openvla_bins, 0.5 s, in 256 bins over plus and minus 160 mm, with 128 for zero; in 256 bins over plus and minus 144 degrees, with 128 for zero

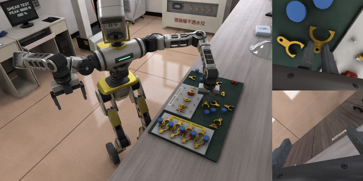R -292 51 904, 8 77 63, 87 -36 34, 110. L 424 70 1198, 8 77 63, -94 -15 30, 15. Base. Camera 881, -8 -77 -63

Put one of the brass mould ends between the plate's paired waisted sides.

128 128 128 128 128 128 255 60 119 121 125 106 110 0 128 128 128
